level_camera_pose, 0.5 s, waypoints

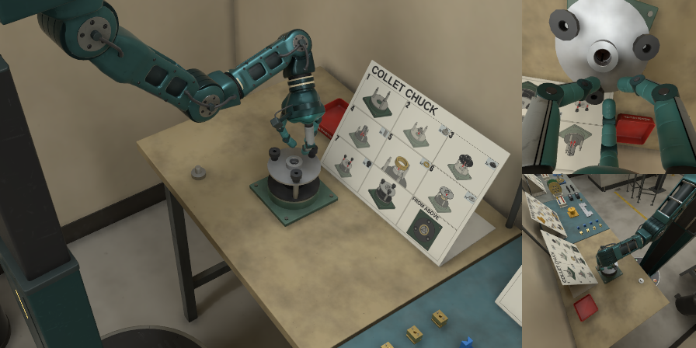R 84 1120 1246, 1 100 0, -29 0 96, 26, tips 0 -22 152, 18 10 152, -18 10 152. Base. Camera 2101, -1 70 71, 100 1 0
R521780561501600500471500596026t500500500i500500500m500500500 B500500500

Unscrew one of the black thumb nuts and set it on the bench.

R527780561500600500477500597027i501501500m500500501
